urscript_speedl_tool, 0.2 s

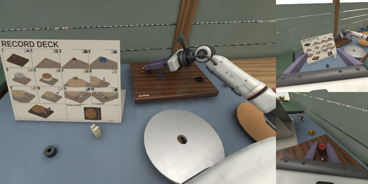R 57 346 558, -73 49 48, 55 0 84, 39. L -365 83 24, 32 35 88, 95 -3 -33, 128. Base. Head -26 44. Camera 432, 0 69 72, 100 0 0

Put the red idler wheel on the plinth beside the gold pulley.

speedl(in_tool([-0.036, -0.001, 0.019, 0.00, 0.00, 0.00]), a=5) # right
rq_move(255) # right
speedl(in_tool([0.000, 0.000, 0.000, 0.00, 0.00, 0.00]), a=5) # left
rq_move(0) # left
set_base([0.000, 0.000, 0.00])
set_head([0.00, 0.00])
